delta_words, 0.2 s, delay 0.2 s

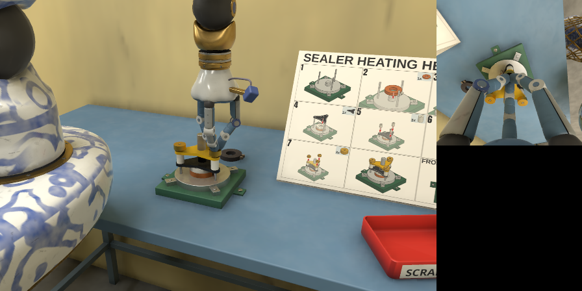R -5 287 689, 0 100 0, -97 0 -23, 0, tips 0 -7 147, 7 4 147, -6 5 147. Base. Camera 404, 0 39 92, 100 0 0

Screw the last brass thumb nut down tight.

R down 7 cw 37t500509495i488494493m511493493 B500500500
